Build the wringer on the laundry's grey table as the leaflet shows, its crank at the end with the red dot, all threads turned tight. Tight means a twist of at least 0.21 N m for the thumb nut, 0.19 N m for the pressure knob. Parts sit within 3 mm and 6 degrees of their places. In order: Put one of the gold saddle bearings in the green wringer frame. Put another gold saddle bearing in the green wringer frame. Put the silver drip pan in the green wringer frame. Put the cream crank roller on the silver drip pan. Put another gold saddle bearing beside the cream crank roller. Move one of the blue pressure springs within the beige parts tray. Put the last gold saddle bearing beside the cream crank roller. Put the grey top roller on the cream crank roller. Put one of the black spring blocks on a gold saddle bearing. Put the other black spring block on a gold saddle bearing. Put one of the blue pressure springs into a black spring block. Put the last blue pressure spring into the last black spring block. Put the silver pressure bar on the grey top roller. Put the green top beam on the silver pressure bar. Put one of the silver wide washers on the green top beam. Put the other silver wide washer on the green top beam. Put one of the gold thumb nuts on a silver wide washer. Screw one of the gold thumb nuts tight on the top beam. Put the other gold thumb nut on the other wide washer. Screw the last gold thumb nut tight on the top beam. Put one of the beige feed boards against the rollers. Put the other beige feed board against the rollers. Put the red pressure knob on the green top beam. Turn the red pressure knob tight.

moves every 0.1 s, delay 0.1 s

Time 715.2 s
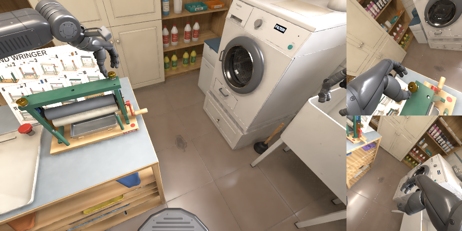C551 R600569315500600500465500594033t515523625i524570626m506571626r490540566l479539560e638551228 L442586376500600499481499402045t512485624i524425625m506425625r490460566l479461559e388535291 E500550

L501499507500486500500t506491499e509492506
L503499506500486500500
L504499504500486500500t507496500
L504500503500486500500t506500501
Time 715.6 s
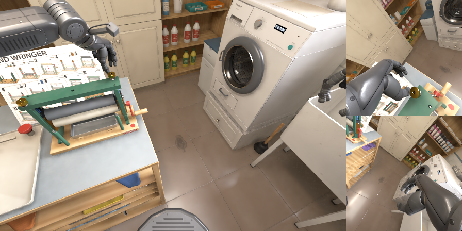C551 R600569315500600500465500594033t515523625i524570626m506571626r490540566l479539560e638551227 L441586379501600499502499400034t513475623i524425625m506425625r490460566l479461559e392532293 E500550

L504500501500486500500t506503501
L504500499500486500500t504505501
L503500497500485501500t502506501
L502500496500486501500t500507501
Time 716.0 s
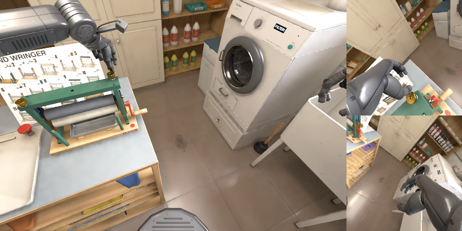C551 R600569315500600500465500594033t515523625i524570626m506571626r490540566l479539560e638551227 L442586379501600500521500402034t519475624i524425625m506425625r490460566l479461559e395531296 E500550

L501500494500486500500t499508501
L500500493500486500500t498509501e507493503
L499500491499486500500t497510501
L499500490499486500500t496511501
